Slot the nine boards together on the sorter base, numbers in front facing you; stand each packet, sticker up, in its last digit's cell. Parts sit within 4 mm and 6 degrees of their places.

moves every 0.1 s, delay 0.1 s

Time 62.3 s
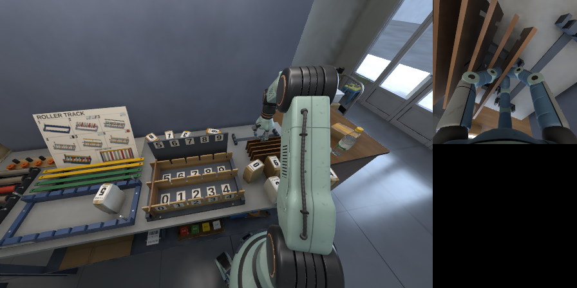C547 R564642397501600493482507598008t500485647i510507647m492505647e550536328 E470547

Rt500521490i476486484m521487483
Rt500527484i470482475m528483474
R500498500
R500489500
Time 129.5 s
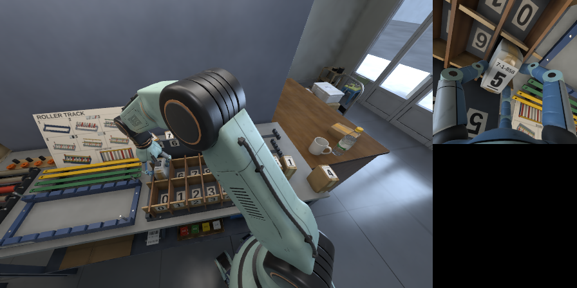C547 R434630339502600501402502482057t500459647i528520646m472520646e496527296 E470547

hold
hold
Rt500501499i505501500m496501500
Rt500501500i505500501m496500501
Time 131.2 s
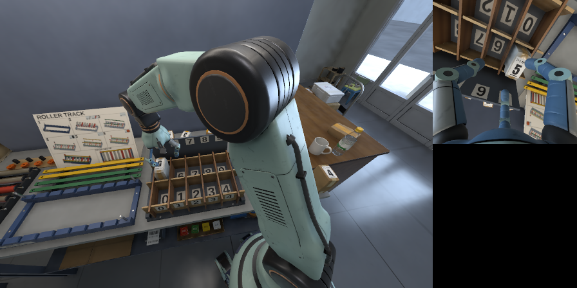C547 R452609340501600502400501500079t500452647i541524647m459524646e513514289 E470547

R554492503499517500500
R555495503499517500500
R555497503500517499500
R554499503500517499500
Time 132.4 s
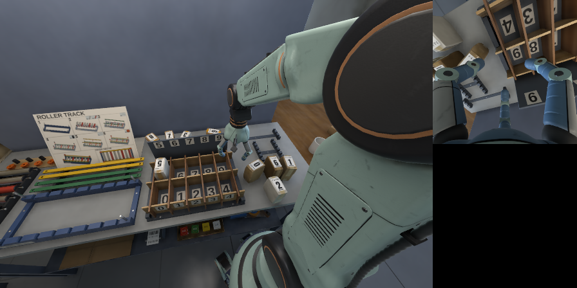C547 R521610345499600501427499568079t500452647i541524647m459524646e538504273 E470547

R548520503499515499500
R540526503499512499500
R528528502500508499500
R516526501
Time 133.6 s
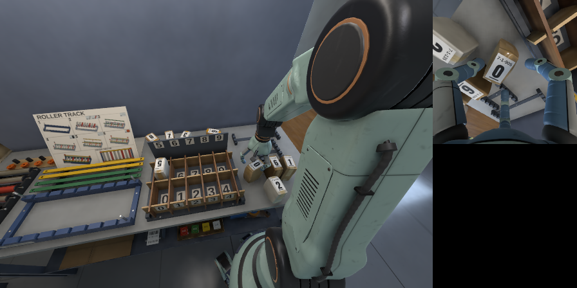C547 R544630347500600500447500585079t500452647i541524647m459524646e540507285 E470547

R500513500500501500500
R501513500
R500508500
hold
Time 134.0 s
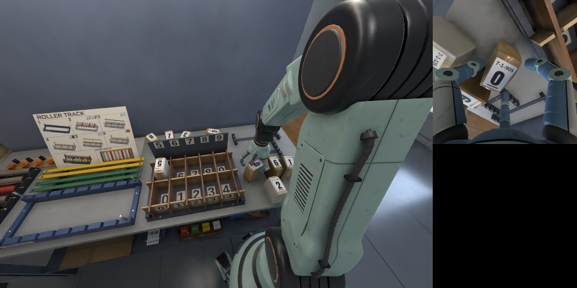C547 R545636347500600500448500585079t500452647i541524647m459524646e540509290 E470547

R500500499
hold
hold
hold
Rt500512500i490494500m510494500
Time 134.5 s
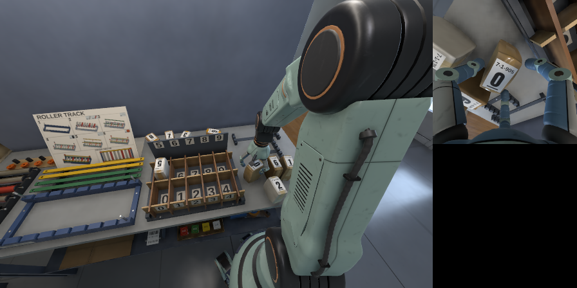C547 R545636347500600500448500585079t500452647i541524647m459524646e540508290 E470547

hold
Rt500512500i490494500m510494500
Rt500502499i499499499m501499499
Rt500506498i496496498m504496498
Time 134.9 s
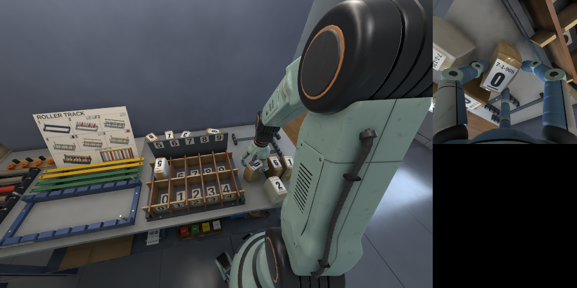C547 R545636347500600500448500585065t500459648i534521647m466521647e540508290 E470547

Rt500509497i492493497m508493497
R500493500t500511497i491492497m509492497
R500480500m508492498
R497466500500498500500t500510498i492493498m508494498
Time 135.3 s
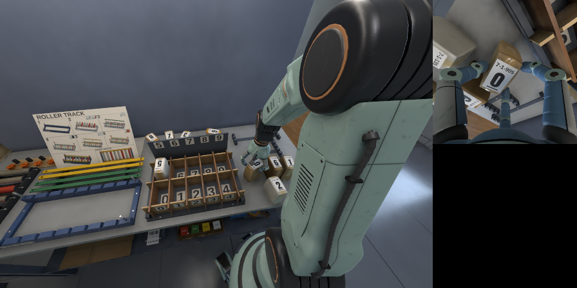C547 R545634347500600500448500585062t500459646i532520646m468520646e540508289 E470547

R493454499500494500500
R487450496500490500500
R479452494500487500500m505493498
R470458491499485500500
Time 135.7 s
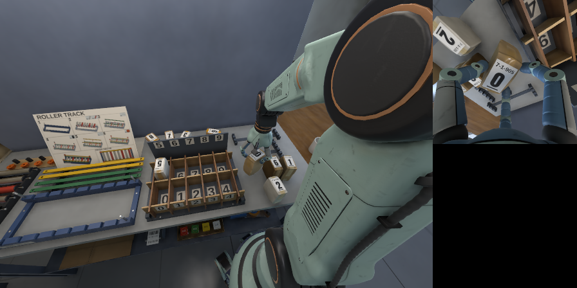C547 R540614346500600501438500579060t500459646i530520646m470520645e540504275 E470547

R463466489499485500500
R457473488500485501500m506494498
R453479486500484501500
R451485486499484501500
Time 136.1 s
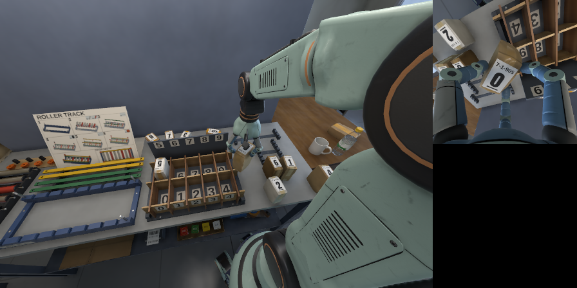C547 R523599340500600501422500563060t500459646i530520646m470520645e541502264 E470547

R450491486499485501500
R449494485500485501500
R447496484500484501500i498494499m501494500
R447498484499484501500
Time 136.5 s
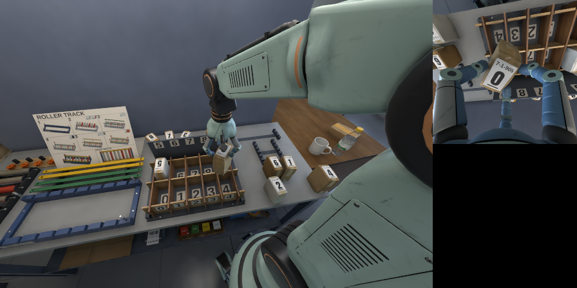C547 R502595333500600501410500543055t500459646i527519645m474520645e542502263 E470547

R447499485499484501500
R448500485500485501500i499493499m500493499
R448501484500485501500
R448502484499485501500
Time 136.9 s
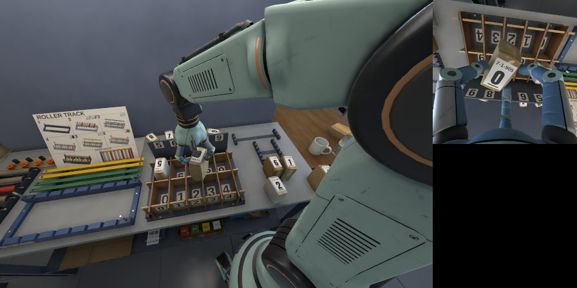C547 R479594326500600501402500520055t500459646i527519645m474520645e539503268 E470547

R448504485499485501500i500492499m499492499
R448507485500484501500
R448510485500484501500
R451515485500487501500i497495499m502495499
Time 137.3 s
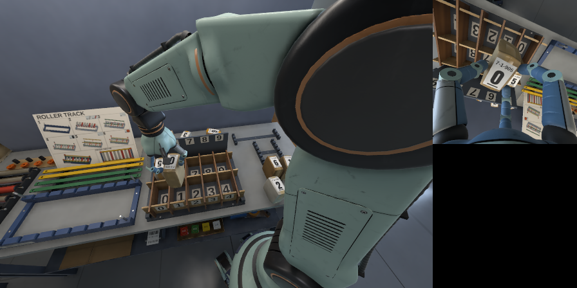C547 R456596318500600501400500496055t500458647i526519645m473519645e528506275 E470547

R457521487500490501500
R466525490499492501500
R479526494
R490520497500499501500
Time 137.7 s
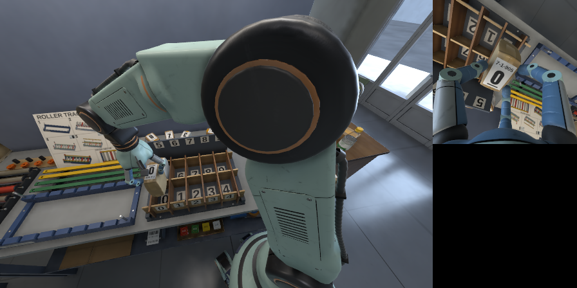C547 R440605313500600500402500482055t500458647i526519645m474519645e514511279 E470547

R497510499
hold
hold
hold
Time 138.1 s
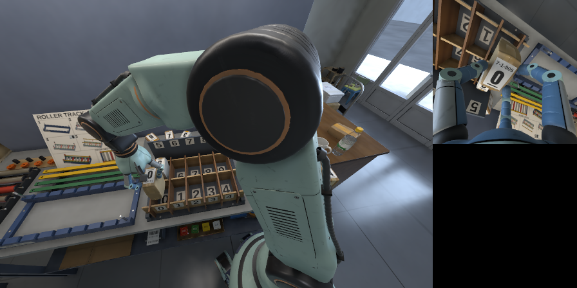C547 R438609313500600500402500482055t500458647i526519645m474519645e511512280 E470547

R501511499500500499500i499494499
R502523498
R501533498500499499500
R501537499
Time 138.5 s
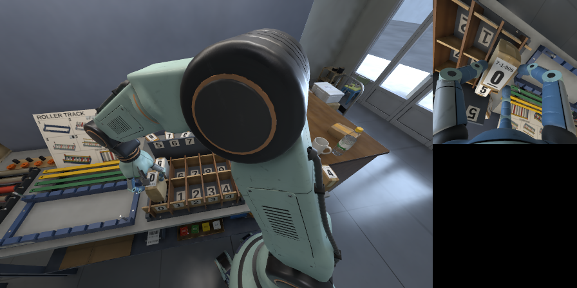C547 R438615312501600500402501482055t500458647i526519645m474519645e509513281 E470547

R501533500
R500525500
R500519500
R500513500
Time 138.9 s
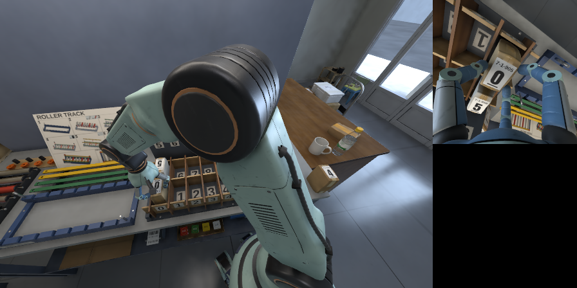C547 R438629312501600500402501481055t500458647i526519645m474519645e504517284 E470547

R500507500
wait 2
Rt500505499i499496500m501497500
Rt500499500i500499500m500499500
Rt500498500i502501500m498501500
Rt500496500i504502500m496502500
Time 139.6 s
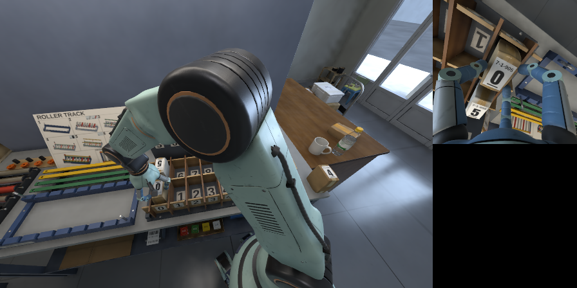C547 R438631312501600501402501481057t500457647i526520645m474520645e502518284 E470547

R501501500t500495500i510505501m490504501
Rt500495500i512504501m488504501
Rt500500501i509502501m491502501
Rt500502500m495500501
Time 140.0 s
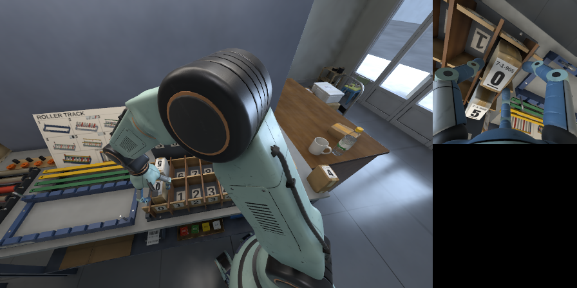C547 R439632312501600501402501481074t500451647i536524646m464523646e502518284 E470547

Rt500503500i502499500
hold
hold
R500490500
R499478500
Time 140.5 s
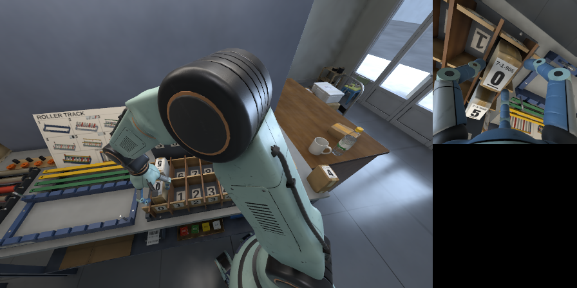C547 R439632312501600501402501481075t500454647i539523646m461523646e502518284 E470547

R500467500
R500459500
R500456500
R499457500
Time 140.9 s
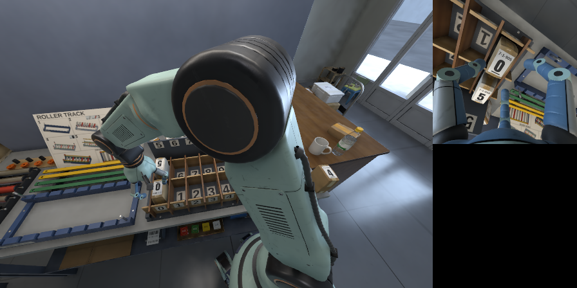C547 R439618312501600501402501481075t500454647i539523646m461523646e508514282 E470547

R499464500
R500475500
R500487500
hold
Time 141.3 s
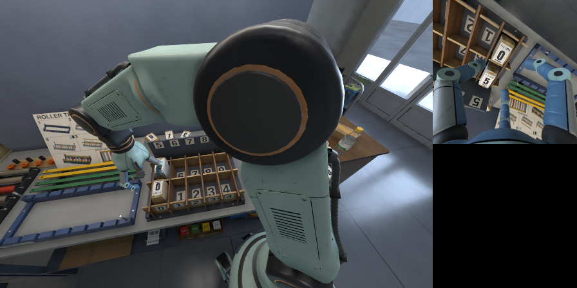C547 R439602312501600501402501481075t500454647i539523646m461523646e513511279 E470547

hold
R500500500
hold
B500503499
B501507497
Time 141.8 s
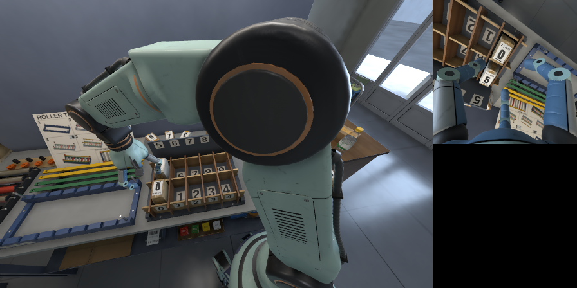C547 R439601312501600500402501481075t500454647i539523646m461523646e513511279 E470547

B502513494
B503518492
B504522490
B505526488
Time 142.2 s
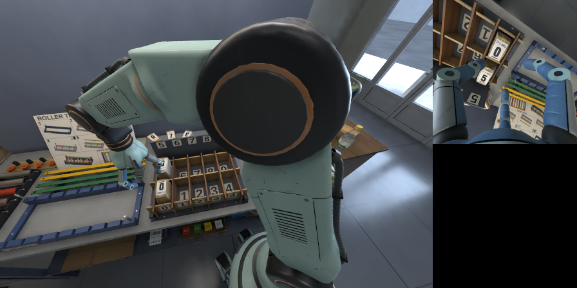C547 R439601312501600500402501481075t500454647i539523646m461523646e514511279 E470547

B505529487
B505531486
B506534484
B506535483
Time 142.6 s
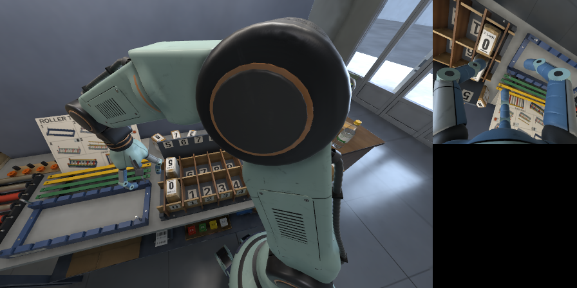C547 R439601312501600500402501481075t500454647i539523646m461523646e514511280 E470547

B507536483
B507537483
B506536484
B506534485
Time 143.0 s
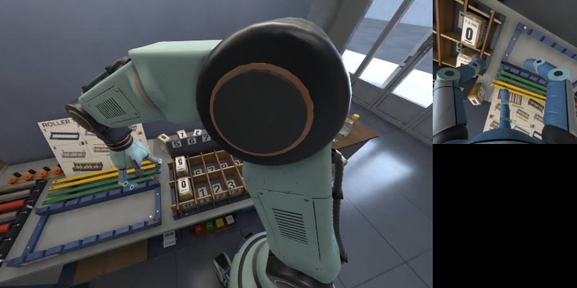C547 R439601312501600500402501481075t500454647i539523646m461523646e514511279 E470547

B506532485
B505530486
B504526488
B504522490
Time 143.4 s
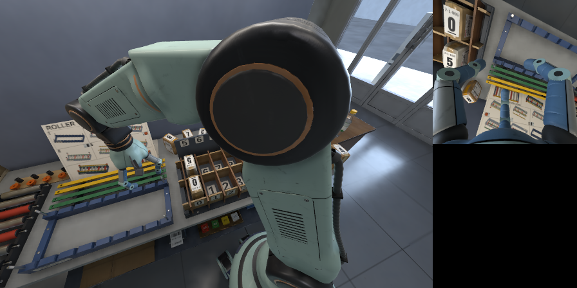C547 R439601312501600500402501481075t500454647i539523646m461523646e515511279 E470547

B503517492
B502513494
B502508497
hold
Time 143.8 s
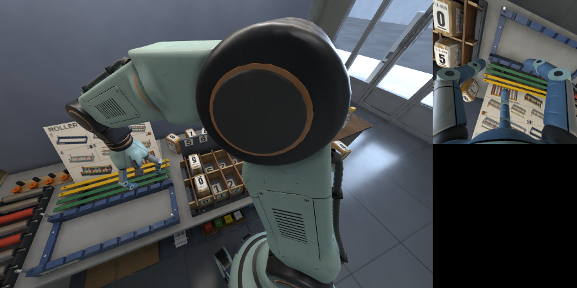C547 R439601312501600501402501481075t500454647i539523646m461523646e514511279 E470547

hold
hold
hold
hold
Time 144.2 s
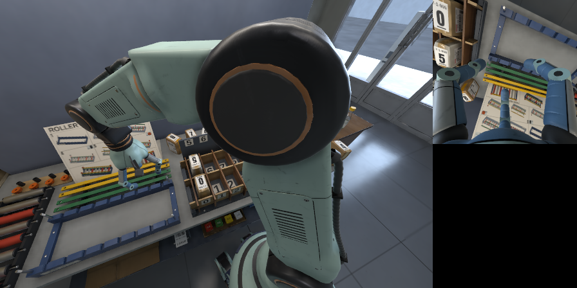C547 R439601312501600500402501481075t500454647i539523646m461523646e513511279 E470547

hold
hold
R512502505t500498500i502501500m498501500
R526503510
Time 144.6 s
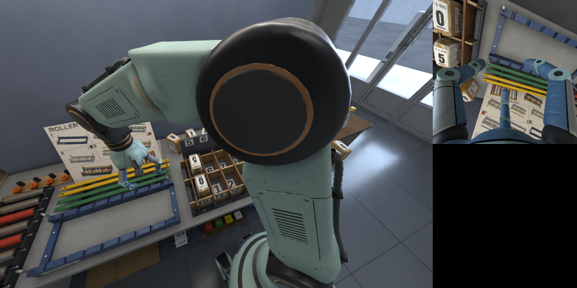C547 R439601312501600501402501481075t500454647i539523646m461523646e513511279 E470547

R538504515m498501500
R546506517500499499500
R549507518500498499500
R550507519
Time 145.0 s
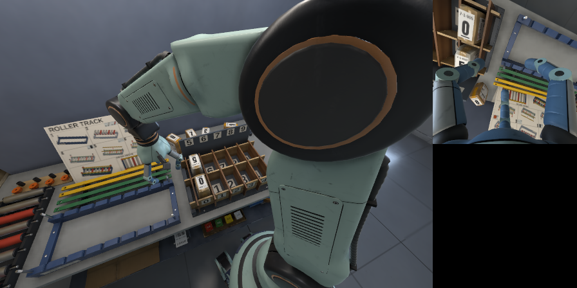C547 R457604319501600500402501480079t500453647i541524646m459524646e522508278 E470547

R549506519501499498500
R549506519501498498500
R548507519
R548507519500498498500
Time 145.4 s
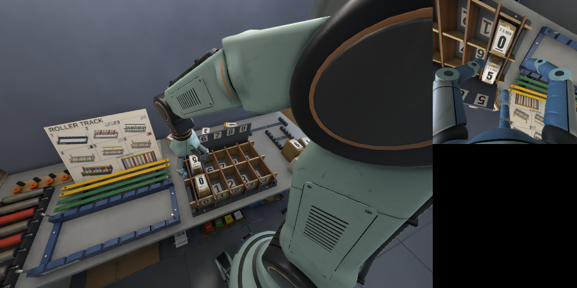C547 R478607328502600501403502478079t500453647i541524646m459524646e532505275 E470547

R548507519
R549507519501498498500
R549507519
R549506520501499499500
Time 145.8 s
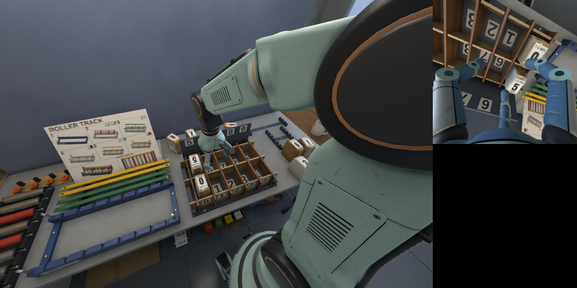C547 R499610337503600502403504475079t500452647i541524646m459524646e536504273 E470547

R550507520500498498500
R549507520500498498500
R549507520501498498500
R549507519
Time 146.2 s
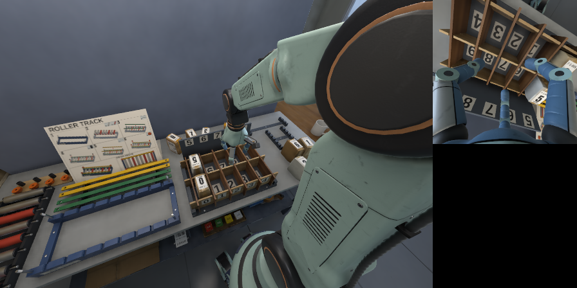C547 R521613346504600502404505473079t500452647i541524646m459524646e538504274 E470547

R549508519500499498500
R549508520500498498500
R550508521
R549507520501498498500
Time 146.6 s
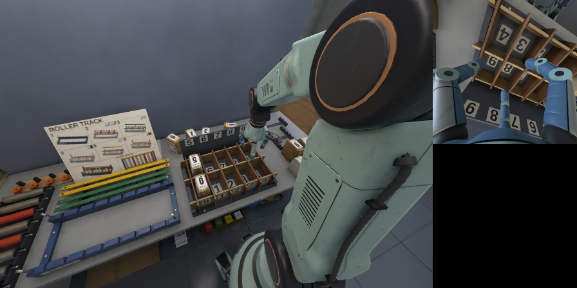C547 R543616354506600502405506470079t500452647i541524646m459524646e539505280 E470547

R550508520
R548508520501499498500
R548508520501498498500
R549508520
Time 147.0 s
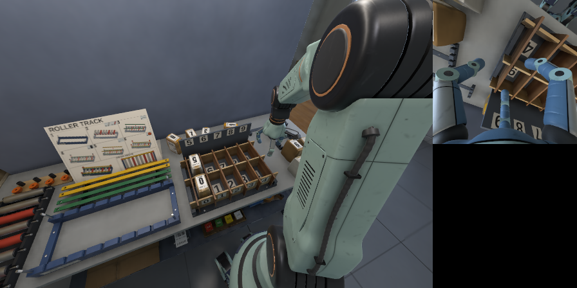C547 R564620363507600503406508468079t500452647i541524646m459524646e544508290 E470547

R550509521500498499500
R550509521500498498500
R549510520
R547510519501499499500
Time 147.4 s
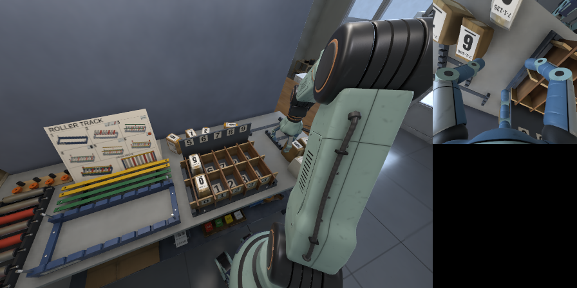C547 R586623372509600503407509465079t500452647i541524646m459524646e552514301 E470547

R540509517
R530508513
R515505507
R505501502
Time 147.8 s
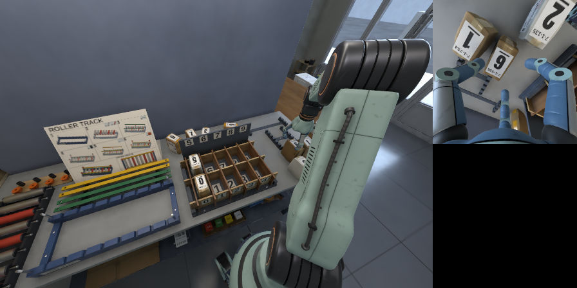C547 R601627379509600503407509465079t500452647i541524646m459524646e561520310 E470547

hold
hold
R500507499500499499500
R501514498
